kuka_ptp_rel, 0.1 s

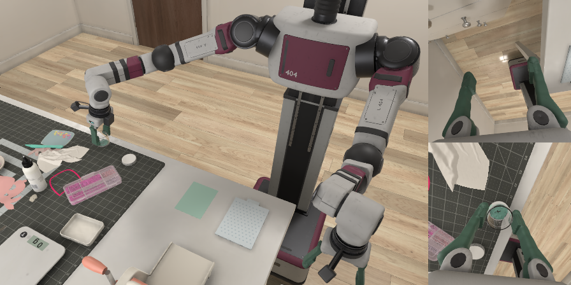R joints 22 64 42 -132 78 -129, 387 -623 807, 2 -23 -97, -100 -7 0, 43. L joints 53 7 64 12 -115 13, 562 212 867, 0 0 -100, 0 -100 0, 100. Torso joints 711. Camera 988 136 1563, -66 -34 -67, -45 89 0

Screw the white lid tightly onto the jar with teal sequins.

R: PTP_REL {A1 -0.42, A2 -0.39, A3 0.34, A4 -0.12, A5 -0.33, A6 0.37}
R: GRIP(26.0)
L: PTP_REL {A1 -0.02, A2 -0.07, A3 0.09, A4 -0.06, A5 -0.05, A6 0.04}
